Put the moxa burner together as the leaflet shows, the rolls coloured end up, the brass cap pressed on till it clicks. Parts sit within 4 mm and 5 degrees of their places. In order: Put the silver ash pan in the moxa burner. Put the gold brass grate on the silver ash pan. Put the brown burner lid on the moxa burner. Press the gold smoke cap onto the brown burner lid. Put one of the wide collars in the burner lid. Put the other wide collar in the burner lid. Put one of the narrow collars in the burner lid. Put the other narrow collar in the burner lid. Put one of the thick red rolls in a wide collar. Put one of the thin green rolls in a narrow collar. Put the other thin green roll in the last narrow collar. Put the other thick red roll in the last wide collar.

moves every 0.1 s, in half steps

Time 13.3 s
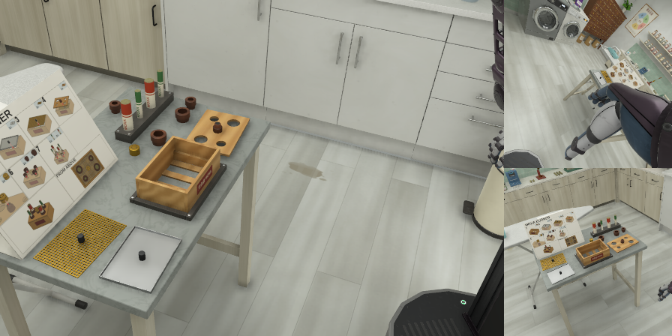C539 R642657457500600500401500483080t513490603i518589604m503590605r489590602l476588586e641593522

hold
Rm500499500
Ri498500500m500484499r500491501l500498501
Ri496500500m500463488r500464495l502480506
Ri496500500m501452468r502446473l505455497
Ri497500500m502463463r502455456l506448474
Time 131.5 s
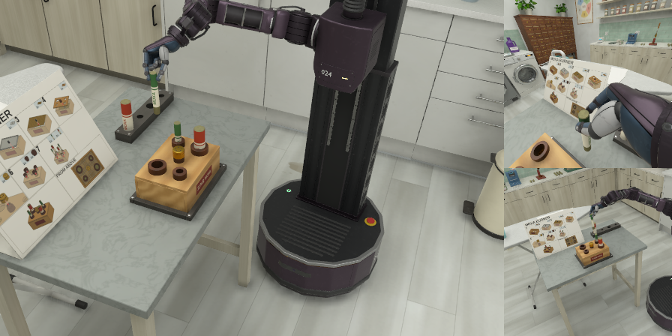C539 R444677557494573431400501509006t514524605i513549606m505537554r491536548l482535543e470667652

R549494396499494502500e519448415
R550500395e524460411
R549508396500494500500t501513496
R549518396500494500500
R547530400500494500500
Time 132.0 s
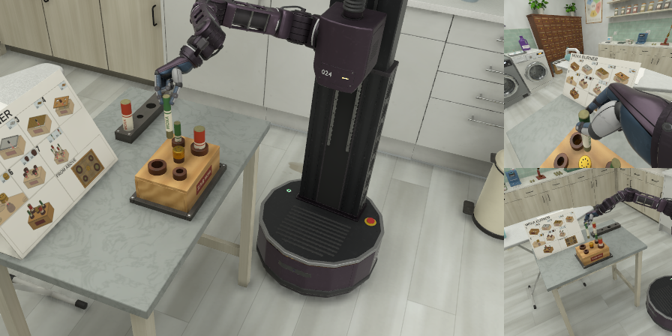C539 R456679531497573431400500504006t514524604i513549606m505538553r491536547l482535543e477659629

R546540406499494502500
R538546422
R529544445
R516530470498498499500
R509514489
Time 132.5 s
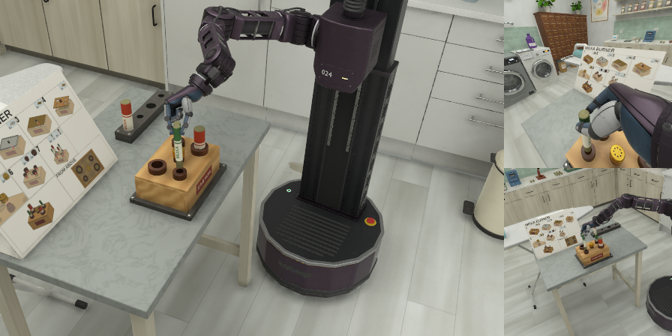C539 R463689515499572431400500501006t514524604i513549606m505538553r491536547l482535543e483663613

hold
hold
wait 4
R502498504
hold
hold
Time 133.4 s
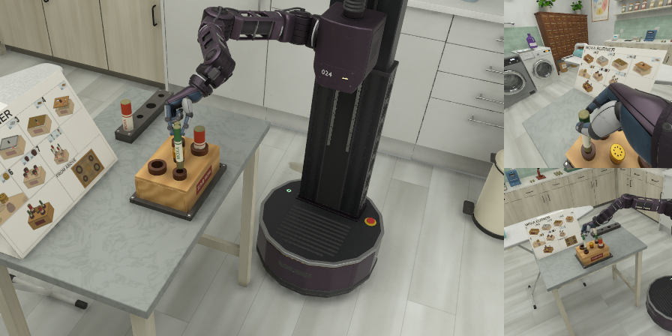C539 R463689516500572431400500501006t514524604i513549606m505538553r491536547l482535543e483663614

hold
R504500500501504505500
R505502499502506508500
R507510500
R504518500
R501522503500502500500
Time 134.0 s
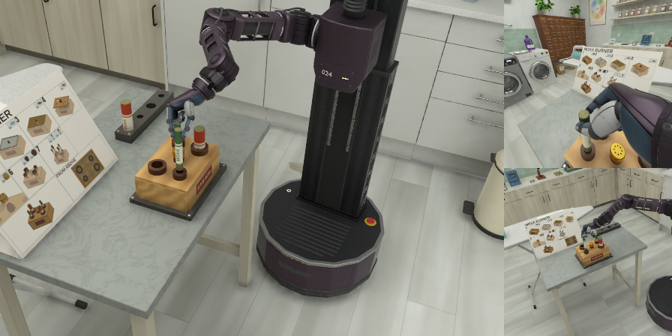C539 R464691516495573432400497504006t514524604i513549606m505538553r491536547l482535543e483664613

R502522501
R502528501
R503536499t500513497
R502542501
R504546500
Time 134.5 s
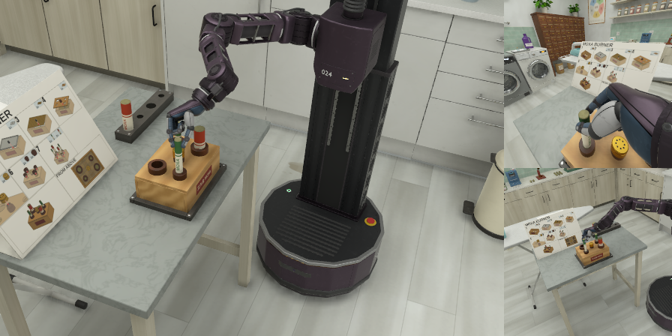C539 R463700516495573432400497504006t513524605i513548606m505538553r491536547l482535543e483668612

R503544502
R503538502
R502528501
R502520501
R503510499
